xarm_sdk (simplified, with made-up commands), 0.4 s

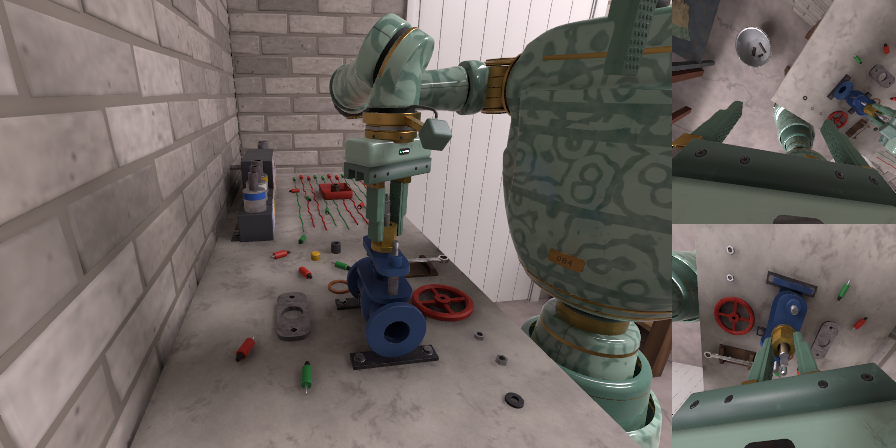R 497 -68 162, 0 0 -100, 99 15 0, 27. L 513 231 356, 0 0 -100, 0 -100 0, 110. Base. Camera 771 287 334, -45 -82 -35, -88 48 0
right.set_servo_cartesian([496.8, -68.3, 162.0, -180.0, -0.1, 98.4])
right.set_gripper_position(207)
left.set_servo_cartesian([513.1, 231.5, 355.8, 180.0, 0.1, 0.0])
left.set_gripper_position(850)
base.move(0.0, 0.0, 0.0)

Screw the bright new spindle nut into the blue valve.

right.set_servo_cartesian([496.9, -69.0, 161.3, -180.5, 0.0, 43.4])
right.set_gripper_position(122)
left.set_servo_cartesian([513.0, 231.1, 355.9, 180.0, 0.0, 0.0])
base.move(0.0, -0.1, 0.0)
